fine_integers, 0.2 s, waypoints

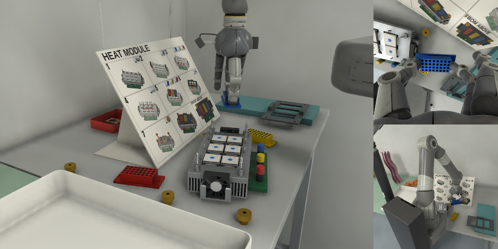R 479 26 134, 1 0 -100, 72 -69 1, 68, tips 0 -47 176, 30 95 176, 0 44 178, -30 96 176. Base. Camera -67 699 361, 69 -64 -35, -68 -73 0
47871,2567,13384,28831,12372,106,6793,0,-4725,17580,3034,9463,17620,0,4398,17809,-3034,9588,17617,0,0,0

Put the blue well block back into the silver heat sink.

45149,6276,14011,25693,18052,-27,5338,0,-3175,17307,3034,9466,17615,0,1927,17307,-3034,9574,17626,1,13,-2
